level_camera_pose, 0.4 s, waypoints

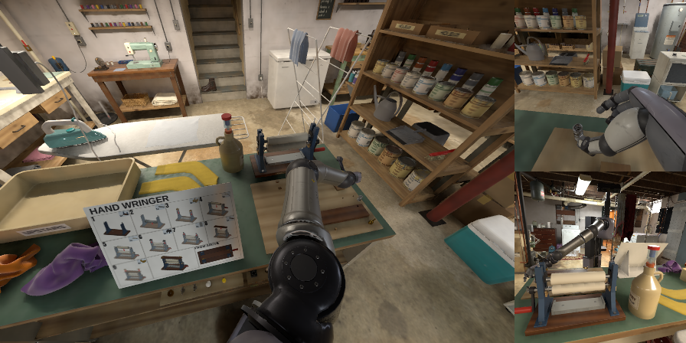R 447 620 585, 4 67 74, 100 0 -6, 27, tips 13 12 105, 13 68 105, 5 36 63, -8 34 56. Base. Head -56 46. Camera 683, 0 72 70, 100 0 0
R612655396504567574600500494027t500500500i500500500m500500500r500500500 B500500500 E500500

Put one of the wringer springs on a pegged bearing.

R612659400504567574600500494020t500505500i500493500
